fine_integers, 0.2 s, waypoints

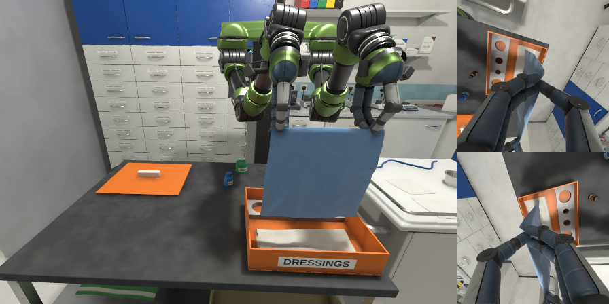R 767 -107 1198, 19 0 -98, -97 17 -19, 0, tips 0 -13 143, 12 -3 144, -12 -2 144. L 768 86 1199, 20 0 -98, 97 18 19, 0, tips 0 12 142, 12 2 144, -12 3 144. Base. Camera 1203 -208 1318, -92 -2 -39, -3 100 1
76674,-10682,119787,-19229,22885,-1899,0,0,-1254,14253,1151,-254,14392,-1151,-240,14369,76784,8568,119862,19155,22883,1911,0,0,1231,14206,1152,239,14377,-1152,280,14390,0,0,0

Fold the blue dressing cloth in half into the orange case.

78029,-10785,119110,-19093,22725,-2128,0,0,1076,12968,1151,-1965,13334,-1152,-1894,13345,78240,8456,119186,19020,22723,2141,0,0,-915,13077,1151,1878,13407,-1151,2002,13332,-1,-10,4
